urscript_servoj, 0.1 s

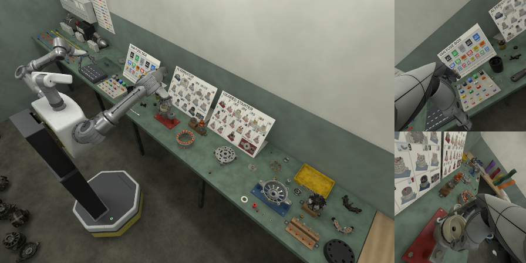R joints 109 32 -118 68 -72 96 -48, 642 -150 143, -15 0 -99, -1 -100 0, 62, tips 12 10 134, 26 87 135, 7 89 136, -11 47 60. L joints -10 85 44 138 87 -89 42, 432 458 305, 0 0 -100, -100 0 0, 104, tips 9 10 133, 25 -112 135, 6 -113 135, -11 -113 131. Torso joints 703. Base. Camera -109 -1127 1254, 49 43 -76, 67 -74 2
servoj([1.9013, 0.5563, -2.0667, 1.1783, -1.2592, 1.6771, -0.8347]) # right
rq_move(103) # right
set_thumb([0.012, 0.010, 0.134]) # right
set_index([0.026, 0.087, 0.135]) # right
set_middle([0.007, 0.089, 0.136]) # right
set_ring([-0.011, 0.047, 0.060]) # right
servoj([-0.1675, 1.4873, 0.7596, 2.4085, 1.5147, -1.5549, 0.7417]) # left
rq_move(0) # left
set_thumb([0.009, 0.010, 0.133]) # left
set_index([0.025, -0.112, 0.135]) # left
set_middle([0.006, -0.113, 0.135]) # left
set_ring([-0.011, -0.113, 0.131]) # left
set_torso([0.703])
set_base([0.000, 0.000, 0.0000])

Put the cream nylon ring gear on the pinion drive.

servoj([1.8933, 0.5531, -2.0679, 1.1794, -1.2621, 1.6704, -0.8292]) # right
rq_move(139) # right
set_thumb([0.012, 0.019, 0.134]) # right
set_index([0.025, 0.082, 0.135]) # right
set_middle([0.007, 0.085, 0.135]) # right
set_ring([-0.011, 0.046, 0.060]) # right
servoj([-0.1677, 1.4868, 0.7606, 2.4089, 1.5150, -1.5557, 0.7416]) # left
set_base([0.000, 0.000, 0.0001])
